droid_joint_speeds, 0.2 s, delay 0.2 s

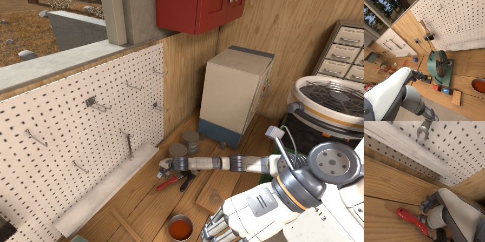R joints 14 44 -2 79 9 -77 64, 438 -505 943, 0 -1 -100, 39 -92 1, 6, tips 15 36 124, 23 57 125, 7 58 125, -10 40 66, -21 39 59. L joints 141 16 -88 89 103 -96 74, 384 -15 1407, 0 0 -100, -100 0 0, 96, tips 15 12 123, 21 -106 124, 4 -106 125, -13 -107 122, -28 -104 102. Torso joints 715. Camera 546 123 1809, -22 -76 -61, -97 23 5

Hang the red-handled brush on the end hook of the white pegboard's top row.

[0.01, -0.03, -0.02, -0.09, -0.03, 0.08, 0.01, 0.93, 0.000, 0.000, 0.000, 0.000, 0.000, 0.000, 0.000, 0.000, 0.000, 0.000, 0.000, 0.000, 0.000, 0.000, 0.000, 0.00, 0.00, 0.00, 0.00, 0.00, 0.00, 0.00, 0.00, 0.000, 0.000, 0.000, 0.000, 0.000, 0.000, 0.000, 0.000, 0.000, 0.000, 0.000, 0.000, 0.000, 0.000, 0.000, 0.000]
